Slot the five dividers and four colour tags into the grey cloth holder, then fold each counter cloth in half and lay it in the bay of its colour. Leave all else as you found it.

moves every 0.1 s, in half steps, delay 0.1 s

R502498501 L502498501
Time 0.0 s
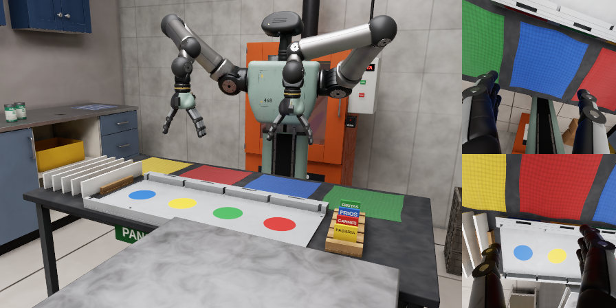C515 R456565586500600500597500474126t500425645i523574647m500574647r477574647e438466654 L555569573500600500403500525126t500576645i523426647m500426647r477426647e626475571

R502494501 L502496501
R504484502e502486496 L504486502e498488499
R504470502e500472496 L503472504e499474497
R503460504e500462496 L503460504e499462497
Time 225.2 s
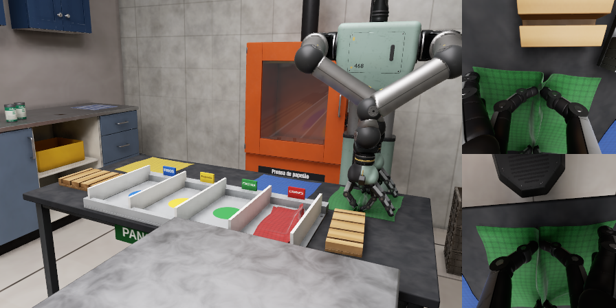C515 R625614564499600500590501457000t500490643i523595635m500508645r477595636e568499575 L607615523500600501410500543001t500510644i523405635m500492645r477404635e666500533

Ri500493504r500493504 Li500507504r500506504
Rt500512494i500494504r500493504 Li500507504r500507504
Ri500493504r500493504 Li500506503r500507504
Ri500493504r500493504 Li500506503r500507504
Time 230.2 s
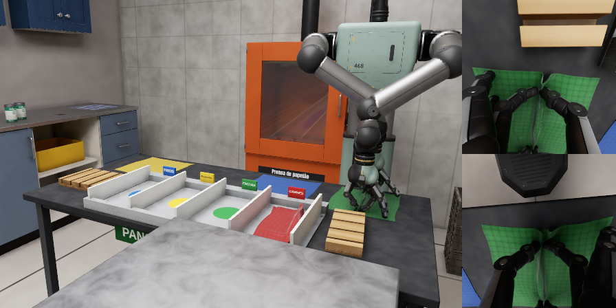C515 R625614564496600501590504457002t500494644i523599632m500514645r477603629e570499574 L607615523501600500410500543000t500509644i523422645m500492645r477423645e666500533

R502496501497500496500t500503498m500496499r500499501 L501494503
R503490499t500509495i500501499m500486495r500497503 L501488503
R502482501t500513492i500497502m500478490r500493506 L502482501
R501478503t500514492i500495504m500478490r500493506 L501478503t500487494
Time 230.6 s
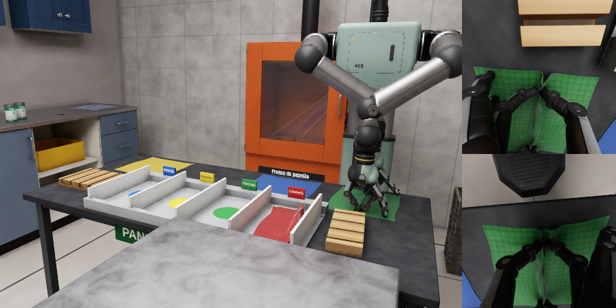C515 R625613564498600500590501457000t500496644i523599633m500514646r477602630e568498575 L607614523501600500410500543000t500509644i523422645m500492645r477423645e667500533

R501474503i500495504r500493506 L501474503
R501472503i500497502r500493505e496478498 L501472503
R500470500i500498502r500494504e496476498 L502470501
R502472501i500498501r500495503e496482500 L501472503
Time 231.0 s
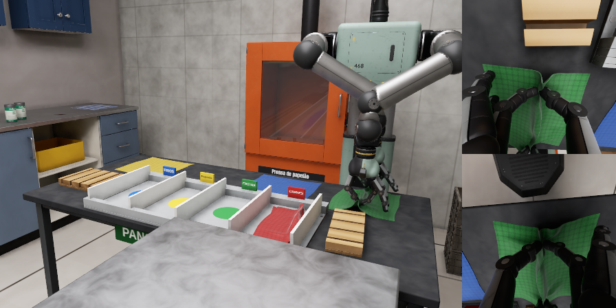C515 R625607564499600499590501456000t500497644i523591639m500514645r477593637e567494575 L607609523500600500410500543000t500509644i523422645m500492645r477423645e668496532

R499482502i500498501r500495503e496490500 L502480501
R501494503r500494503e500498500 L501492503
Rr500494503
Rr500495503
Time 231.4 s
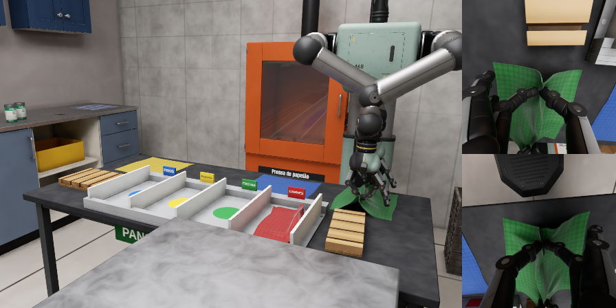C515 R625604564498600500590501456000t500497644i523585642m500514645r477586641e566492575 L607605523501600501410500543000t500509644i523422645m500492645r477423645e669494531

Rr500495503
Rr500496502
Rr500498501
hold
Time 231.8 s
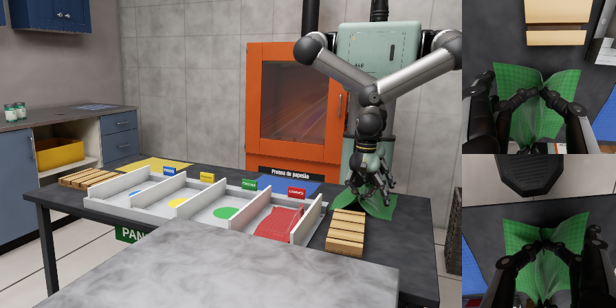C515 R625604564498600500590501456000t500497644i523584643m500514645r477579645e566492575 L607605523501600500410500543000t500509644i523422645m500492645r477423645e669494531

Rr500499500
Rr500499500
hold
Rr500499500
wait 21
R499492502 L500492500
R500484500 L500484500
R500476500 L500474500
R500468500 L502464501
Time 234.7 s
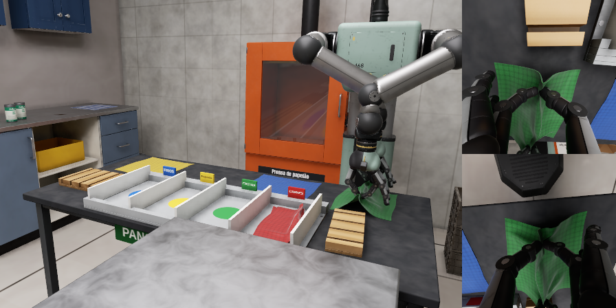C515 R625602564499600500590501457000t500497644i523584643m500514645r477577645e566491575 L607604522501600500410500543000t500509644i523422645m500492645r477423645e669493531

R498460499 L500456500
R500454500 L500452500
R500454500e495464502 L500452500
R499452497 L500452500
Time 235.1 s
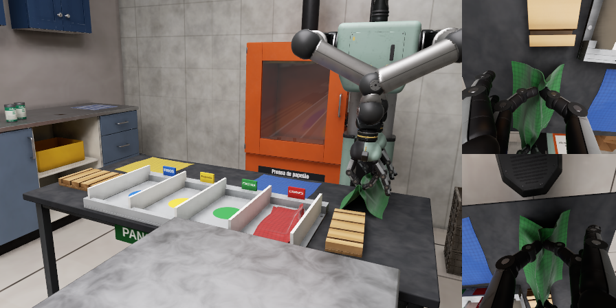C515 R625594563498600499590501457000t500497644i523584643m500514645r477577645e564486575 L607595522500600500410500543000t500509644i523422645m500492645r477423645e671487530

R498452499 L501452498
R500452500 L500452500
R500454500 L500452500
R499452497 L500452500
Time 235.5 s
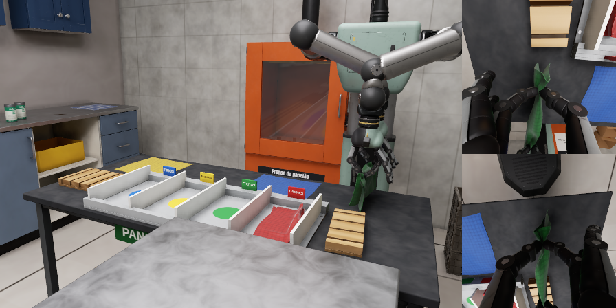C515 R625584563498600499590501457000t500497644i523584643m500514645r477577645e563478576 L607585521500600500410500543000t500509644i523422645m500492645r477423645e672481529

R498454499 L500452500
R499454497501500498500 L500452500
R499454497 L499452497
R496454494e497466507 L498452495e493462510
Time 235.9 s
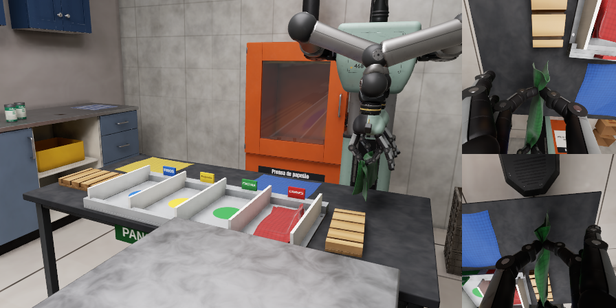C515 R624574562499600500590501456000t500497644i523584643m500514645r477577645e561472577 L606575521500600500410500543000t500509644i523422645m500492645r477423645e674475529

R494458486 L495454487e488456512
R493460479 L493460479e485466513
R489468472e500468509 L490468471
R485476466e507462508 L488474465
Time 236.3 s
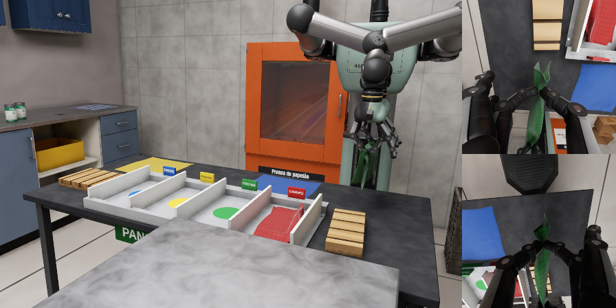C515 R623565559499600500590501456000t500497644i523584643m500514645r477577645e560465579 L605565518500600501410500543000t500509644i523422645m500492645r477423645e673467531

R483484461e506472505 L485482462
R483490461 L486488460
R483492461 L487492458
R483494463 L486494460
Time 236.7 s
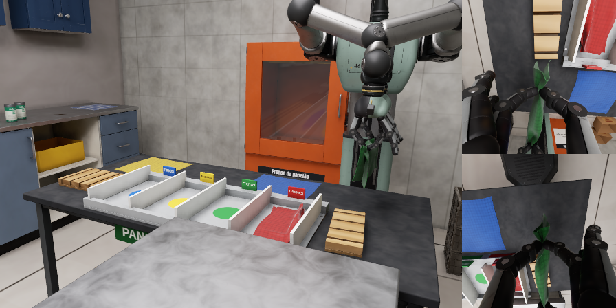C515 R620561550499600500590501456000t500497644i523584643m500514645r477577645e561459581 L602561509500600501410500543000t500509644i523422645m500492645r477423645e668465533

R483496465 L487494463497502501500
R486496469 L489494468
R491496478 L493496477
R495498487 L495498487
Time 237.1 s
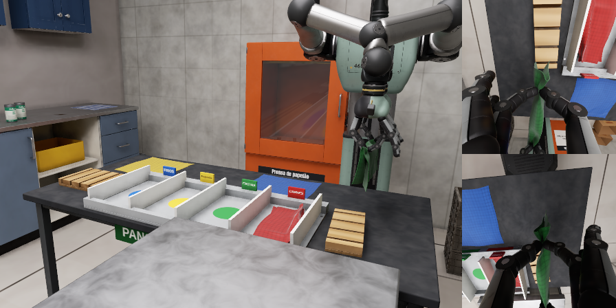C515 R616560542499600500590501456000t500497644i523584643m500514645r477577645e561459580 L599560500500600500410500543000t500509644i523422645m500492645r477423645e662467536

L498498495
hold
R501498503
hold
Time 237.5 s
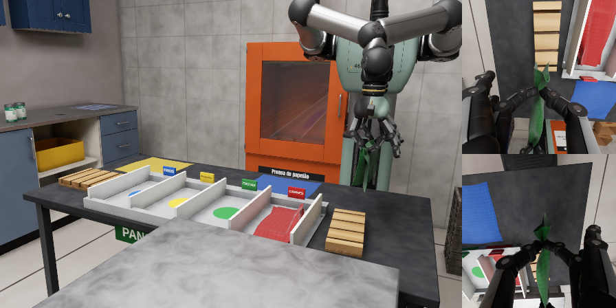C515 R616560540499600500590501456000t500497644i523584643m500514645r477577645e562460580 L598560498500600500410500544000t500509644i523422645m500492645r477423645e660468537

hold
hold
L504498502
L505498503
hold
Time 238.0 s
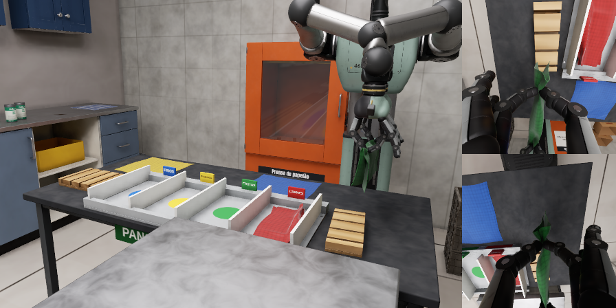C515 R615560540499600500590501456000t500497644i523584643m500514645r477577645e562460580 L599560497500600500410500543000t500509644i523422645m500492645r477423645e660468537

hold
hold
L501500503501500498500
hold
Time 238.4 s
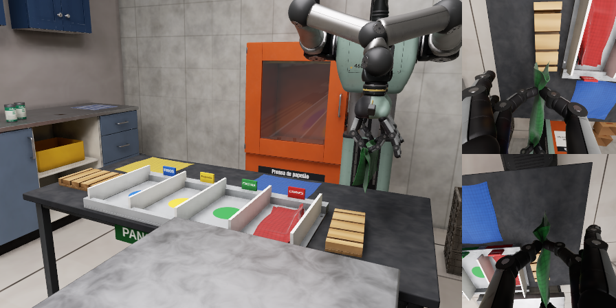C515 R616560540499600500590501456000t500497644i523584643m500514645r477577645e562460580 L599560497500600500410500543000t500509644i523422645m500492645r477423645e660467537

hold
L503498504
hold
hold
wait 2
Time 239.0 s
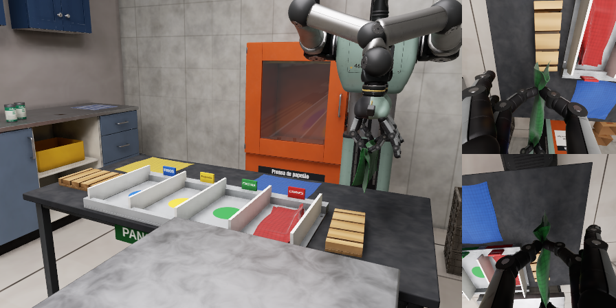C515 R616560540499600500590501456000t500497644i523584643m500514645r477577645e562460580 L599560497501600500410501543000t500509644i523422645m500492645r477423645e659468537

L503498504
hold
R501498503
hold
